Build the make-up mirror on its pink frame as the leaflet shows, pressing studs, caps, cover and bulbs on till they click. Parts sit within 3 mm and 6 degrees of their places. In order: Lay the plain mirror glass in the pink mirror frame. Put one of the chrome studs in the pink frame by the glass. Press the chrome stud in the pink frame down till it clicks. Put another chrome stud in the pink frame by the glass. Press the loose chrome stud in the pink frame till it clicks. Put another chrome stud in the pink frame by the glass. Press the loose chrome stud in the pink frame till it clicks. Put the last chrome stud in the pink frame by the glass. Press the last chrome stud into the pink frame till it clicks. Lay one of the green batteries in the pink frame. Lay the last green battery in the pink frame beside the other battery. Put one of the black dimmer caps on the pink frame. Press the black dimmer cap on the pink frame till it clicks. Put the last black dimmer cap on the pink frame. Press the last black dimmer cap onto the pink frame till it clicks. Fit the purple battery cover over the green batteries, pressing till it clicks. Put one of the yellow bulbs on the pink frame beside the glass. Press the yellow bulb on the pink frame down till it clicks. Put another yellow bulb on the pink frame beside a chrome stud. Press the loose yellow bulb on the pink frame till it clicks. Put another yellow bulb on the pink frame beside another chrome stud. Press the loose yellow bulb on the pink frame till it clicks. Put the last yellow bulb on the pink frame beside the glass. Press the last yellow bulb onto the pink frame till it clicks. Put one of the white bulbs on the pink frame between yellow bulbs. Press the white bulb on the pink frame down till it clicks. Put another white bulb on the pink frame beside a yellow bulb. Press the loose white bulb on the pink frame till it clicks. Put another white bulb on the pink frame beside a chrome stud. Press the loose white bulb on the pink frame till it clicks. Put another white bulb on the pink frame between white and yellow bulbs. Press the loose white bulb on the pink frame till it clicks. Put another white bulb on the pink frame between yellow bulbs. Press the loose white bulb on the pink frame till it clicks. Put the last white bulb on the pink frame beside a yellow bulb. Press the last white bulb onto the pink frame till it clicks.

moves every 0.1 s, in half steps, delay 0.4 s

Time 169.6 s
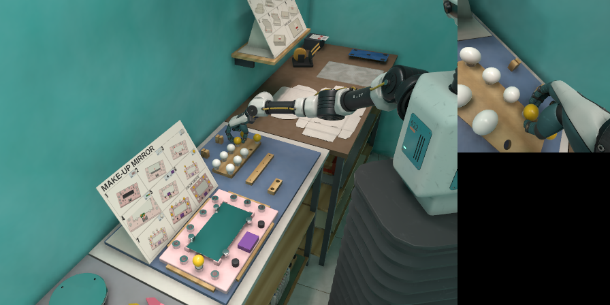C537 R504740596500600500406500534033t515523624i524572625m507571625r490541566l479539560e585666538

Rt501513497i499497499m499494498r500500497l500500497
R503490496t501511498l501500497
R503472494t501510498i499495499m500493498r500500497
R502450488500498498500r500500497l501501497
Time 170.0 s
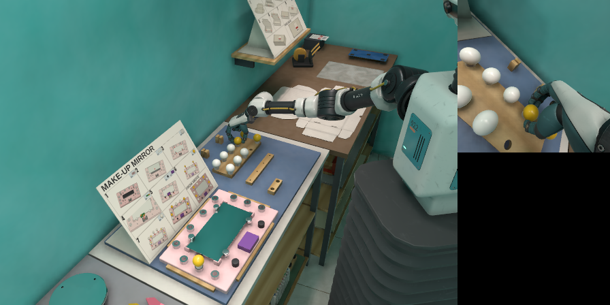C537 R504740596500600500406500534033t515522624i524569625m507570625r490541566l479539560e585666538

R500432464499492496500t500510498
R498426433495484493500i500495499r500500497
R490434409493480493500t500513497i500494499r500500497l500500498
R482448397495480495500t500514497m499493498l500500498
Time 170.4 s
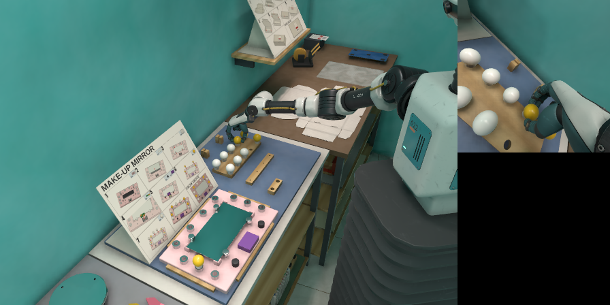C537 R504738596500600500406500534030t515525624i523569625m506569625r490540563l479539557e587666539

R475464392494482497500r500501497l500500498
R471476391496484499500t501514497m499492498l500501498
R467484389496484499500
R467490389498484502500
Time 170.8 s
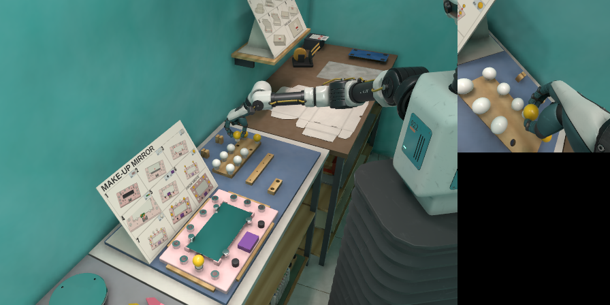C537 R503726587504600499404504527029t515524624i524569625m507569625r490540560l479540554e597660547

R465492388498484502500r499501499l500501499
R467496390498486502500
R465498390497486504500
R462500392497486504500
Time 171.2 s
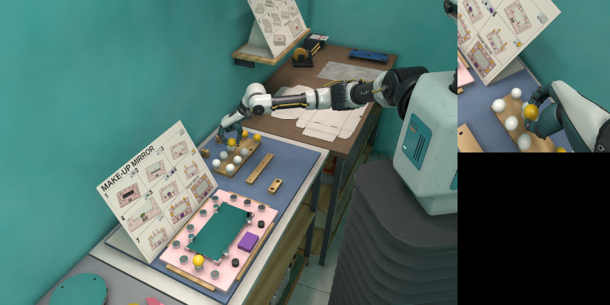C537 R497720562506600496401506513029t515525624i524569625m506569626r491541557l479541552e597663545

R458502393498486502500
R456504395500486502500
R454508394502488502500
R451510396502488502500
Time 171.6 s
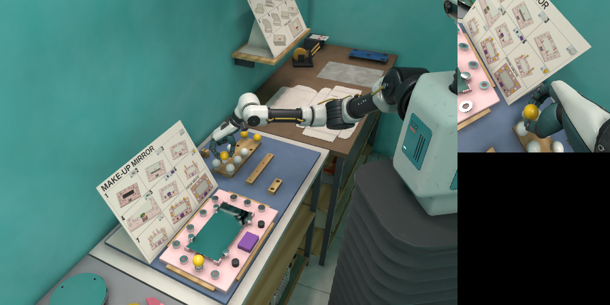C537 R489719540504600495400505502029t515525624i524569625m506568626r490542556l478542551e591675533

R451510398500488502500
R451508400500488502500
R451508398502488502500
R451508398503488505500
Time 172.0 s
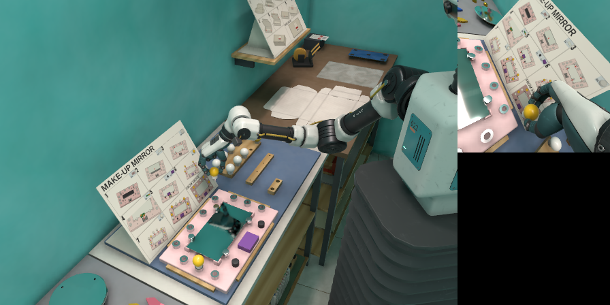C537 R480721518503600495400503492029t515525624i524569625m506568626r490542556l478542551e581685514

R453510396503488505500
R456510395502488502500
R457510397502488502500
R457510397504488503500
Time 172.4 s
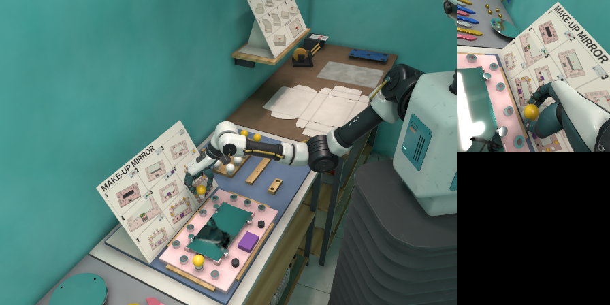C537 R469723497503600496401502484029t515525624i524569625m506568626r490542556l478542551e569686494

R464512406504488503500
R470510417502488502500
R480508440502492502500
R487504459502494502500
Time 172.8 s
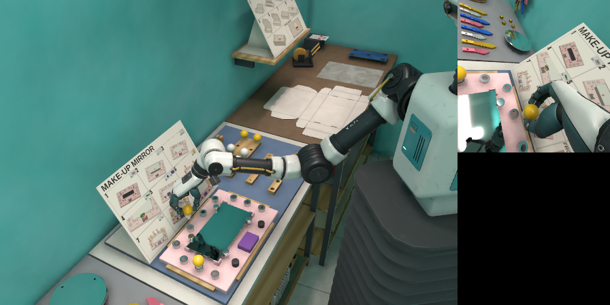C537 R459726475502600498403501475029t515525624i524569625m506568626r490542556l478542551e560682477

R495504481
R499502494
hold
hold
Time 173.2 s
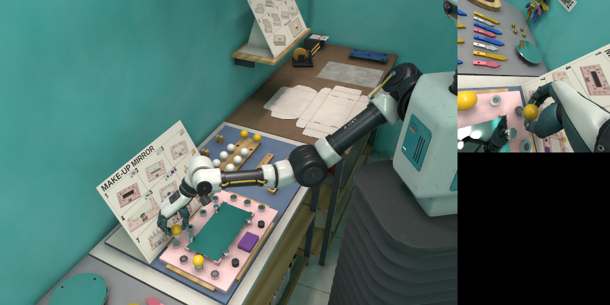C537 R452729458501600500406501467029t515525624i524569625m506568626r490542556l478542551e553674466

hold
hold
hold
R504498501
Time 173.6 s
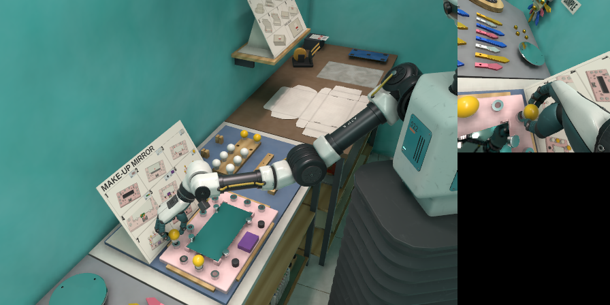C537 R451731456500600500406500466029t515525624i524569625m506568626r490542556l478542551e552672465

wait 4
R504498499
R504502499
R504504499
R502506498
R502506498i498493498m501492497r500501500
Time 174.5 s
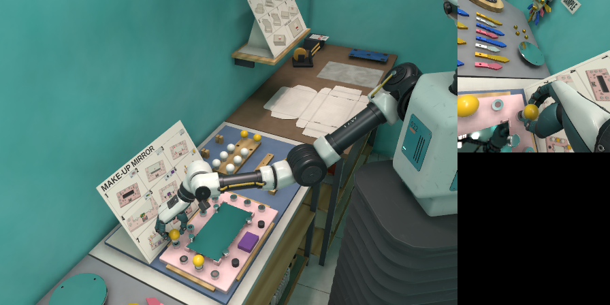C537 R451731456500600500406500466029t515525624i524569625m506568626r490542556l478542551e552672465

R502506498
R502506498
R502504498
hold
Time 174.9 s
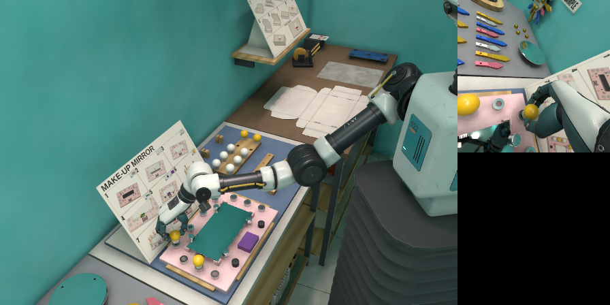C537 R451732456500600500406500466029t515525624i524569625m506568626r490542556l478542551e552672465

Ri500495499m499493498
hold
hold
Rt500507499i499497500m500496499
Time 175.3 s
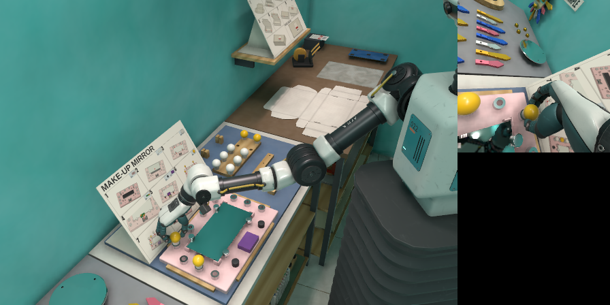C537 R451734456500600500406500466029t515524624i523568625m507568625r490543556l478542551e552672465

R502496498500498500500t500499500i499500500m501500500
Rt500498500i500502500m501502500
R502492500500500500500t500496500i500504500m500504500
R502486498500502500500
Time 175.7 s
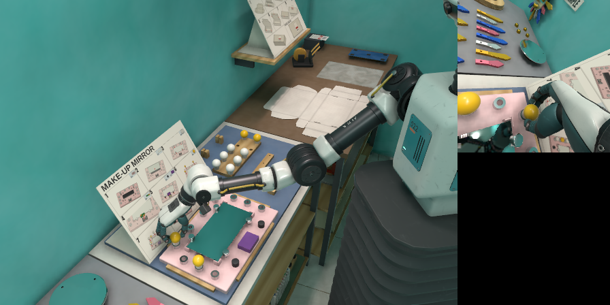C537 R451734456500600500406500466029t515524624i523568625m506568625r490543556l478542551e552672465

R502478498i500501500
R503472496m500502500r500500503l500498504
R502470498t501508500i501495500m500493500r500497510l501497509
R502476498t501514500i501489500m500487500
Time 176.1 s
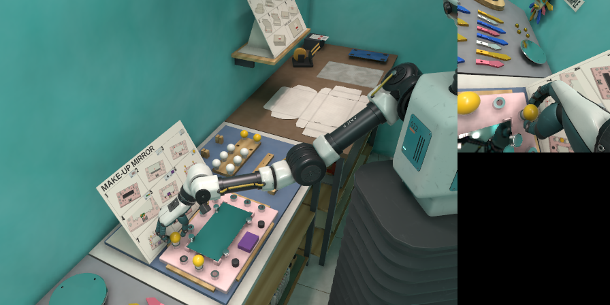C537 R451734456500600500406500465035t515521625i523571625m507571626r490543556l478542551e551672465

R502486498i500489500
Rt500507498i499496499m499496498
Rt502523491i498488496m499489494r500501498l500501498
R502498498t500508497i500496499m500495498r500501500l500501500
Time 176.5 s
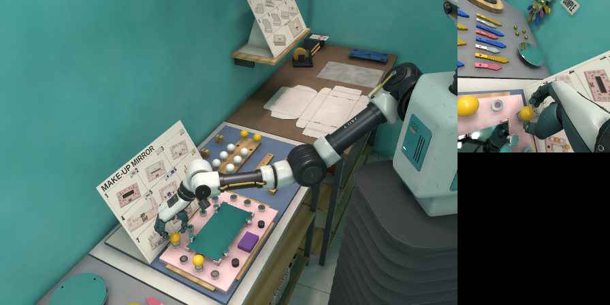C537 R451729456500600500406500466032t515523625i524570625m507570626r490541562l479539556e552673465

Rt502522491i499488496m499487495r500501498l500501498
R502500498t504529483i497484493m499484493r500500497l500500497
R502502498t499489504i501504502m500505503r500499501l500499501
R502506498t499488505i501503502m501507504r500500501l501499501
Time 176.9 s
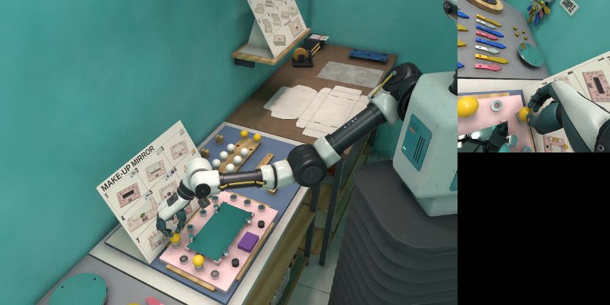C537 R451728456500600500406500466000t516542621i523557623m506557622r490540565l479539559e552673465

R504512499t499485506i501503502m501509504r500500502l501499502
R508520499t498486505i501501501r500500502l500500501
R512528502t498485505r500500501l500500501
R514534502t498483505r500500501
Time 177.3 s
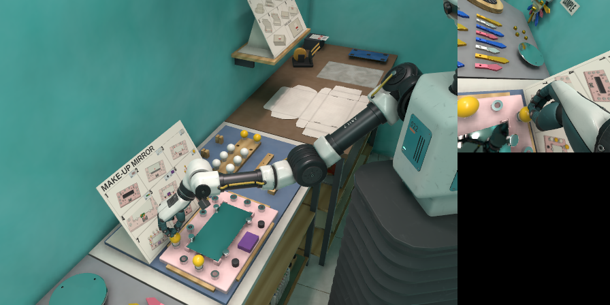C537 R451729456500600500406500466000t516548619i522557624m505552622r490540564l478539558e552672465

R514542502t498481505
R514548502t498479505
R516554503t498476505
R518554503t498474506
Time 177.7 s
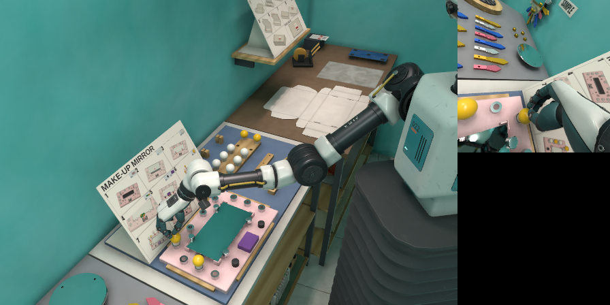C537 R450729456498600499406498466000t516544621i524559626m506559625r490540566l478539559e552672465

Rt498472506
Rt498470507
Rt497468506
Rt497468506
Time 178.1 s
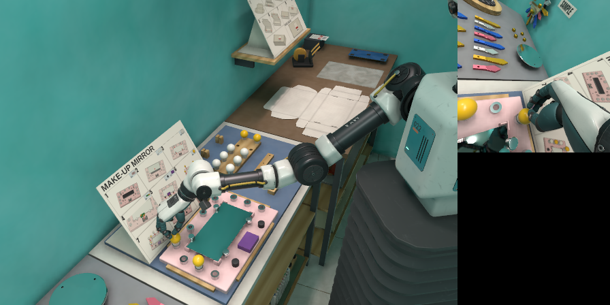C537 R450729456497600499406497466000t516544620i524559626m506559625r490540566l479539560e551671465

R520550503t497468506
R520542503t497467505
R517530505t498455503i500510500m500511500
R515520505t498452501
R504484503t500483498i500511499m500509499
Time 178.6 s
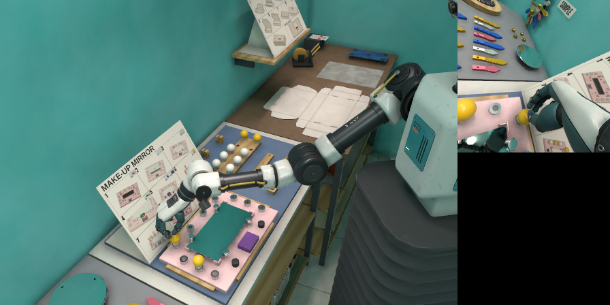C537 R450729456497600499406496466002t516542621i524559626m506559625r490540566l479539560e551671465

R505456505502502500500t501510499i499511499m500508500
R516452525500510502500t501519500i500507500
R532466559500522500500t501515500m500503500
R543480587498530500500
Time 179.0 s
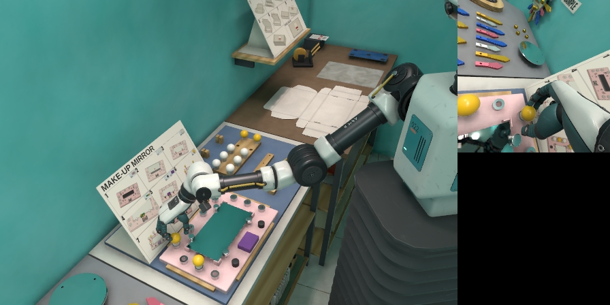C537 R451732456500600500406500466048t514504626i524566626m506568625r490540566l479539560e552672465

R548488596498532500500t500504500i500499500
R552494599500530500500t500502500
R552496597500530498500
R554498595500530498500
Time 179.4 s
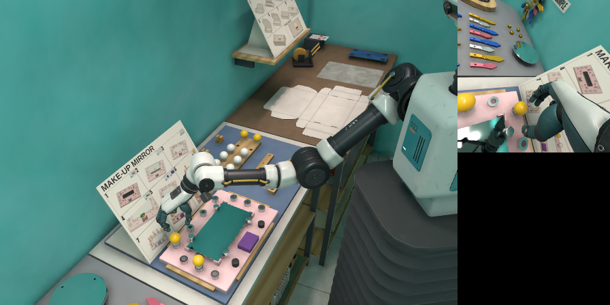C537 R454725463500600500404500473045t515515625i524576625m506575625r490540566l479539560e556678468

R555498593500530500500
R557498593500528500500
R556498595500528500500
R554498595500528498500
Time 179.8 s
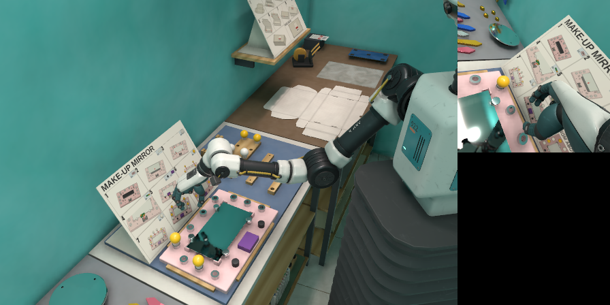C537 R464724483500600499400500496041t515519625i524575625m506575625r490540566l479539560e567687479

R554500595500530498500
R554500595500530498500
R554502597500530500500
R552502597500530500500
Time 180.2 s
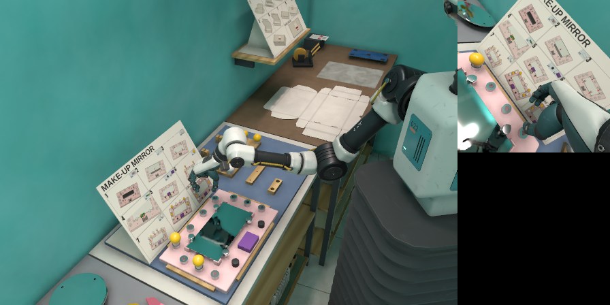C537 R474724501500600499401500514041t515519625i524575625m506575625r490540566l479539560e578691494

R550502596502528498500
R550504598502528498500
R548504598500530498500
R546504596500530500500
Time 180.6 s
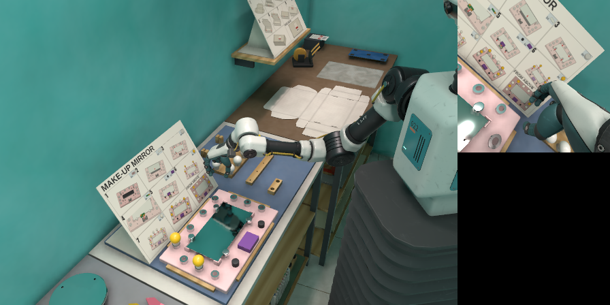C537 R487725524500600498407501537041t515519625i524575625m506575625r490540566l479539560e589690510

R548504598502530498500
R548504598502530498500
R548502598502530500500
R550504598502530500500
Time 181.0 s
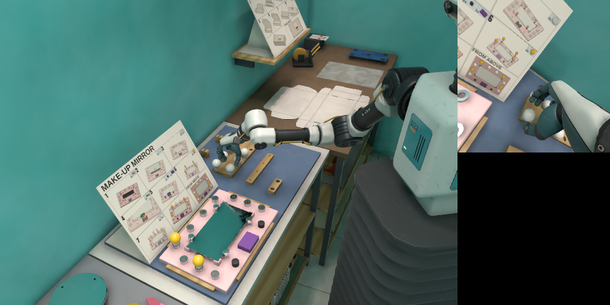C537 R497726544500600499417501556041t515519625i524575625m506575625r490540566l479539560e598683526

R550504596500530498500
R550502594500530498500
R550500596502532500500
R549500590502530500500
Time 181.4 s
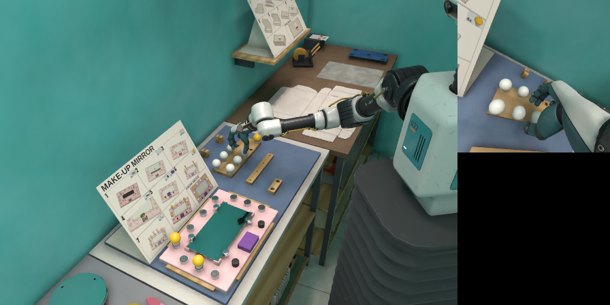C537 R507727565500600499431501573041t515519625i524575625m506575625r490540566l479539560e605673539

R545500579502528500500
R538498562502522500500
R527498541502516500500
R516498523500510500500
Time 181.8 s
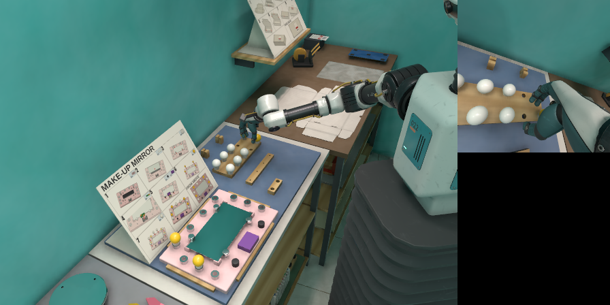C537 R517729586501600499449501586041t515519625i524575625m506575625r490540566l479539560e608662547

R507496507500506500500
hold
hold
hold
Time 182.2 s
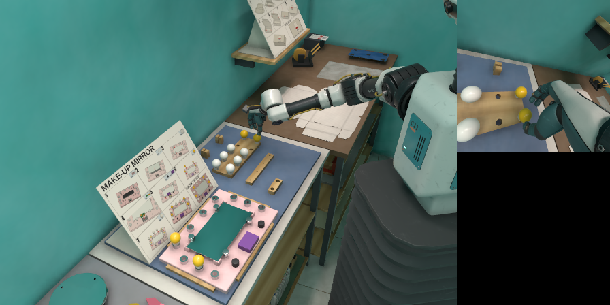C537 R525729600500600500464500593041t515519625i524575625m506575625r490540566l479539560e608658550

hold
hold
hold
hold
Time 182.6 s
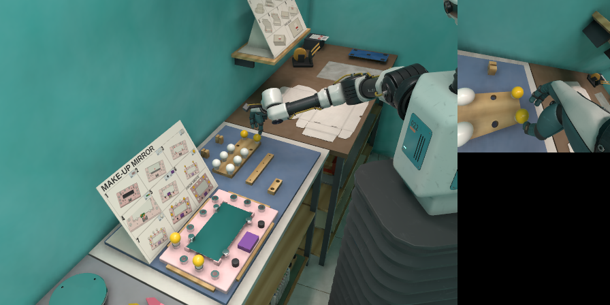C537 R526729601500600500466500594041t515519625i524575625m506575625r490540566l479539560e608658550

hold
R501512496502498500500
R501528496
R501538496
R499536496
R499528496
R501518496
R501508496
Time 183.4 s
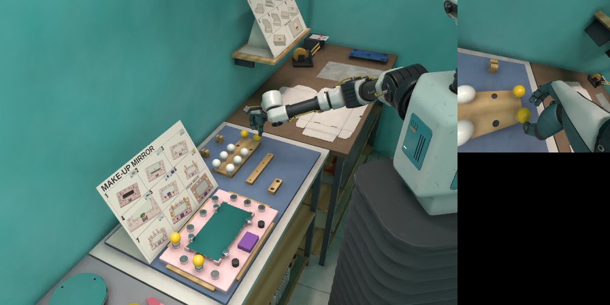C537 R526732601500600501465500594041t515519625i524575625m506575625r490540566l479539560e608661548

Rt500505500i500495500m500495500
R500496498
Rt500505500i500495500
R500496498500502500500t500505500i500495500m500495500
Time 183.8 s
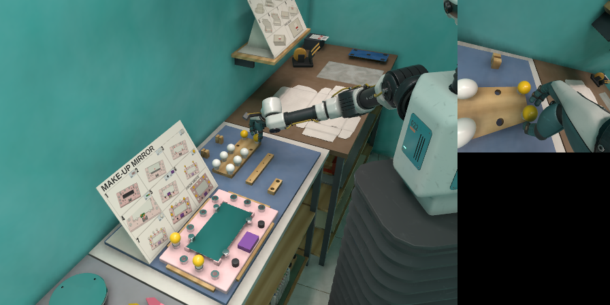C537 R525739601500600500465500594041t515519625i524575625m506575625r490540566l479539560e605668543

Rt500500499i500495500m500495500
Rt500501500i500499500m500499500
Rt500508498i499498499m500499499r500500499l500500499
Rt501515497i499497499m500497498r500500497l501500498
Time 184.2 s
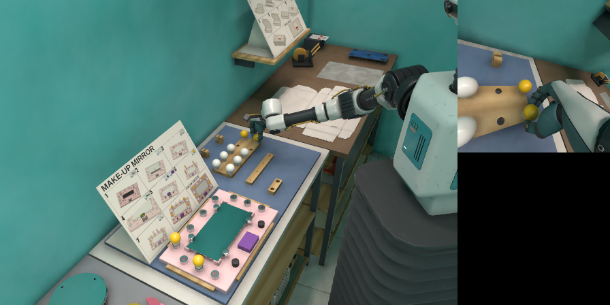C537 R525740601500600501465499594033t515523625i524570625m506571625r490540566l479539560e605669542

R501484496t501517496i499494498m500494498l501500497
R501464494t501514497r500500497
R497456471500496498500i499492498m500492498r500500497l501501497
R492464433501492496500r500500497
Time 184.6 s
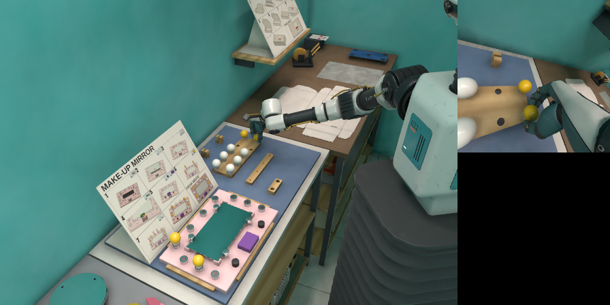C537 R525740601500600500466500594031t515523625i524568626m506569625r490540566l479539559e605669542

R485472404501490494500r500500497l500500498
R481474391501490496500t501514497i499493499r500500497l500500498
R475480388499490496500
R471484391498490498500m499493498r500501497l500501498
